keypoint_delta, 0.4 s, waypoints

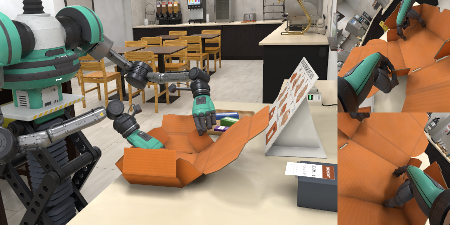R -68 479 1000, 3 100 0, 91 -2 -41, 87, tips 15 -5 124, 24 97 126, 6 98 125, -10 40 66, -21 39 60. L 91 431 1153, 11 98 -14, 12 12 98, 0, tips 18 -36 107, 19 -53 109, 6 -43 74, -10 -40 66, -22 -39 59. Base. Camera 495, -2 28 96, 100 5 0

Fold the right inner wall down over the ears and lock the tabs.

R500513498509499494483503507t496508501i500501500m502498502r500500499l500500500 L501501497500501501500501501t503482487i505517486m500500497r500500497l501500497 B500500500
